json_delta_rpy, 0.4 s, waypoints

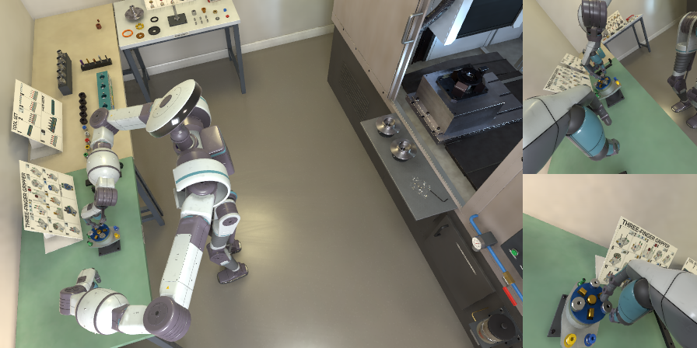R 534 -6 156, 0 1 -100, 94 -35 -1, 0, tips 5 44 153, 39 69 154, 9 55 87. L 542 327 194, 1 0 -100, -6 100 0, 19, tips 22 -31 153, 23 -85 155, 9 -55 93. Base. Camera -76 993 1805, -11 -52 -84, -96 28 -5

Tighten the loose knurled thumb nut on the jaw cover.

{"right": {"position": {"x": -0.1, "y": 0.0, "z": -0.1}, "thumb": {"thumb_x": 9.3, "thumb_y": 2.9, "thumb_z": -0.2}, "index": {"index_x": -6.5, "index_y": -4.3, "index_z": -1.7}, "middle": {"middle_x": 0.0, "middle_y": 0.0, "middle_z": 0.1}}, "left": {"thumb": {"thumb_x": 0.3, "thumb_y": -0.3, "thumb_z": -0.1}, "index": {"index_x": -0.2, "index_y": 0.2, "index_z": -0.1}, "middle": {"middle_x": 0.0, "middle_y": -0.1, "middle_z": 0.2}}, "base": {"forward": 0.0, "left": 0.1, "turn_left": 0.0}}
